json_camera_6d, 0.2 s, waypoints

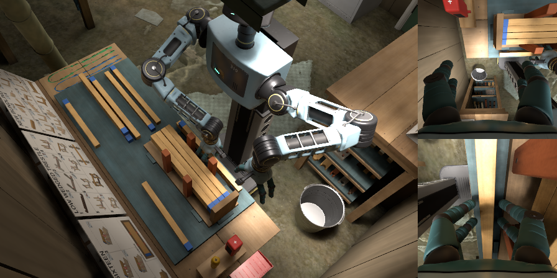R 1 67 1510, -5 49 87, -78 52 -34, 38, tips 19 -27 131, 19 27 131, -19 27 131, -19 -27 131. L 146 141 1130, -5 50 87, -60 -71 37, 112, tips 19 66 131, 19 -66 131, -19 -66 131, -19 66 131. Base. Camera 1414, 5 -49 -87
{"right": {"position": [0.001, 0.067, 1.510], "rotation": [0.624, 0.695, -0.358, -0.780, 0.525, -0.342], "gripper": 0.038, "thumb": [0.019, -0.027, 0.131], "index": [0.019, 0.027, 0.131], "middle": [-0.019, 0.027, 0.131], "ring": [-0.019, -0.027, 0.131]}, "left": {"position": [0.146, 0.141, 1.130], "rotation": [-0.802, 0.497, -0.331, -0.595, -0.712, 0.372], "gripper": 0.112, "thumb": [0.019, 0.066, 0.131], "index": [0.019, -0.066, 0.131], "middle": [-0.019, -0.066, 0.131], "ring": [-0.019, 0.066, 0.131]}, "base": [0.000, 0.000, 0.000]}

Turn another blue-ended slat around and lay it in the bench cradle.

{"right": {"position": [0.001, 0.067, 1.511], "rotation": [0.625, 0.694, -0.359, -0.779, 0.525, -0.342], "gripper": 0.023, "thumb": [0.019, -0.020, 0.131], "index": [0.019, 0.018, 0.131], "middle": [-0.019, 0.018, 0.131], "ring": [-0.019, -0.018, 0.131]}, "left": {"position": [0.146, 0.141, 1.130], "rotation": [-0.803, 0.499, -0.326, -0.594, -0.716, 0.367], "gripper": 0.112, "thumb": [0.019, 0.066, 0.131], "index": [0.019, -0.066, 0.131], "middle": [-0.019, -0.066, 0.131], "ring": [-0.019, 0.066, 0.131]}, "base": [0.000, -0.001, -0.001]}
